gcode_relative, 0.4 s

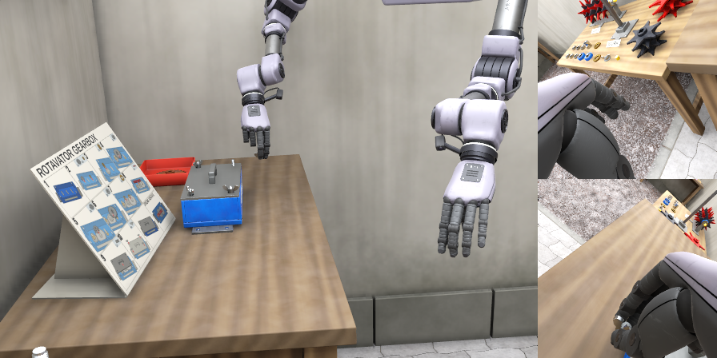R 251 -397 941, 0 -1 -100, 78 62 -1, 6, tips 15 35 124, 21 54 125, 5 58 125, -12 41 57, -27 39 52. L 596 242 929, 0 0 -100, -100 0 0, 96, tips 15 12 123, 26 -105 124, 5 -106 125, -16 -106 122, -40 -102 103. Base. Camera 1641 519 1369, -80 -52 -29, -53 85 -5

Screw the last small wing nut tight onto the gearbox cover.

T1 G91 G1 X7.8 Y-31.8 Z4.0 A-0.1 B0.2 C20.3 S0.0
T1 M100 (thumb) 0.0 1.1 0.0
T1 M100 (ring) -0.2 1.5 -0.8
